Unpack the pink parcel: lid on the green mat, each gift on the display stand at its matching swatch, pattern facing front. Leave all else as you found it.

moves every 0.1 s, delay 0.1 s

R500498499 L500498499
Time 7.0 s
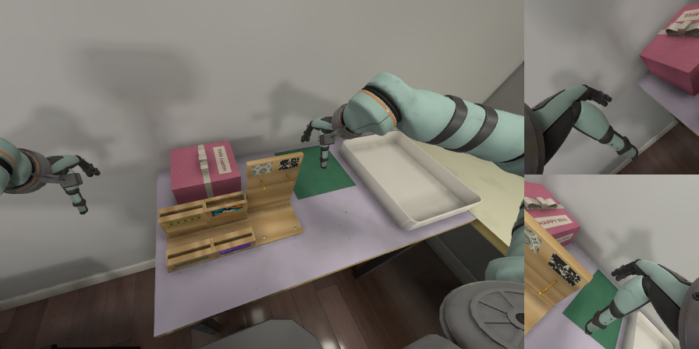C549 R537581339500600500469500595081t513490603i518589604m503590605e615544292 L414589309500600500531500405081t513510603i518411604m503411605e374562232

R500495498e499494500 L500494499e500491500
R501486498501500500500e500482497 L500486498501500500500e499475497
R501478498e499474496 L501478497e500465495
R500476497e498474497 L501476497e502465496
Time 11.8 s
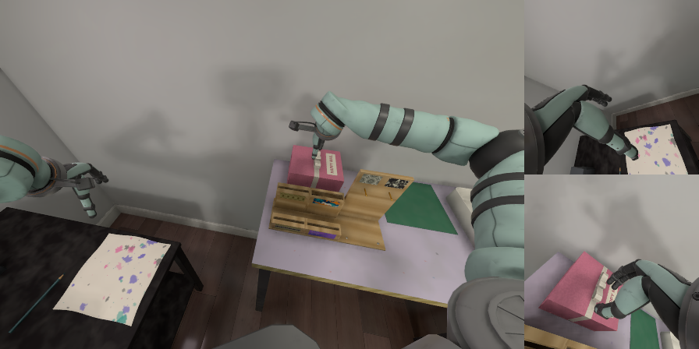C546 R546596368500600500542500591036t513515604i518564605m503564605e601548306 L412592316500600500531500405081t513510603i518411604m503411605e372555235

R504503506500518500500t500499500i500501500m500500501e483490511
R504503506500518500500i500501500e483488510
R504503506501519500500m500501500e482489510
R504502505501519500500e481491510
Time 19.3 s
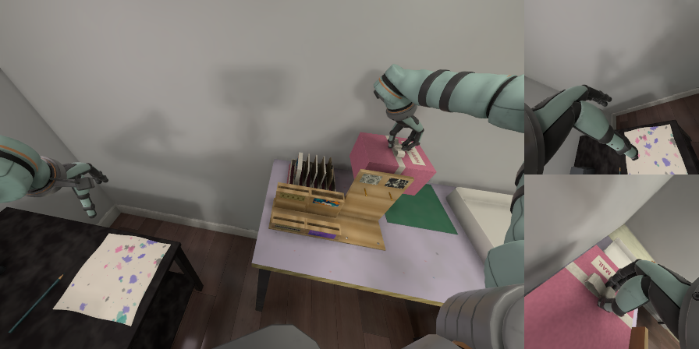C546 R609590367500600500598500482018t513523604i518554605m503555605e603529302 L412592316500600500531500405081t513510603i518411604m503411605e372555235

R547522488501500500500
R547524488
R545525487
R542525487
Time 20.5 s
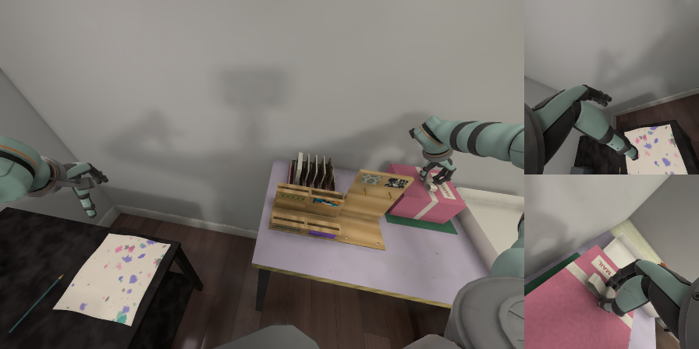C546 R643615359500600500598500482018t513523604i518554605m503554605e613540295 L412592316500600500531500405081t513510603i518411604m503411605e372555235

Rt500510497i500492498m500497499
Rt500504499i500497499m500499500
R500500499t500499500i500501500m500501500
Rt500499500
R500498499t500498500i500502500m500502500
R499491499t500498500i500503500m500503500
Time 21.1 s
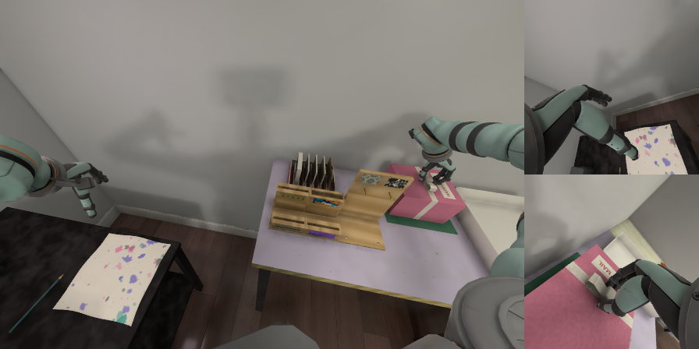C546 R643616359500600500598500482021t513521604i518555605m503556605e613541295 L412592316500600500531500405081t513510603i518411604m503411605e372555235

R499484499t500496500i500506500m500505500
R498481499
R495483499
R485486500501500499500t500499500i500501500
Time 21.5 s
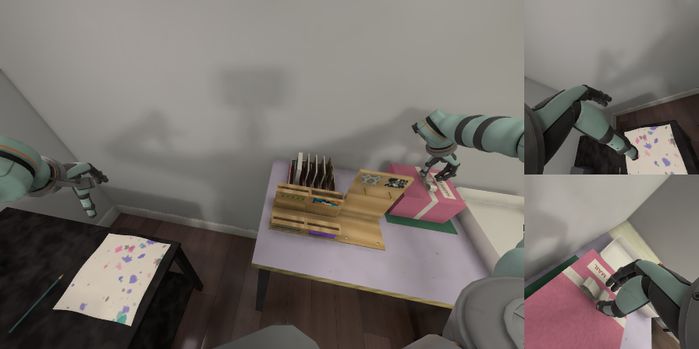C546 R642610359500600500598500482030t513518604i518561605m503560605e613538294 L412592316500600500531500405081t513510603i518411604m503411605e372555235

R474490502502500499500
R462491503502500499500
R453492504502500499500
R449493505503500499500
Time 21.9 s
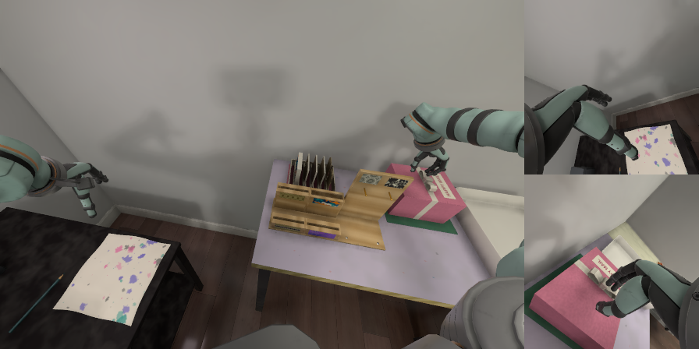C546 R629606361502600503598499482031t512518604i518561605m503561605e613536293 L412592316500600500531500405081t513510603i518411604m503411605e372555235

R448494504504500499500
R448496504504500499500
R448499504504500499500
R449503504505500499500
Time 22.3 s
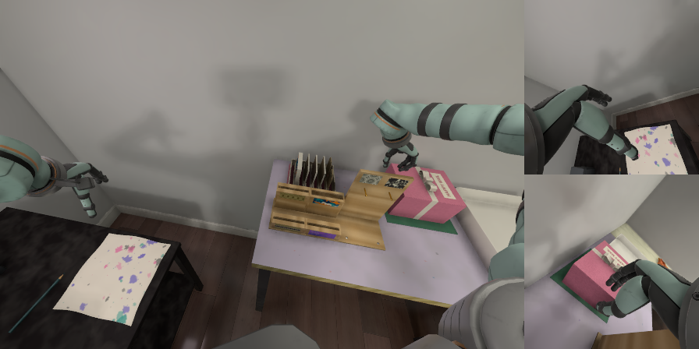C546 R607605363504599509598498482031t512518604i518561605m503561605e608534298 L412592316500600500531500405081t513510603i518411604m503411605e372555235

R449507504506500498500
R449511504508500498500
R451514504510501497500
R454513504511501497500
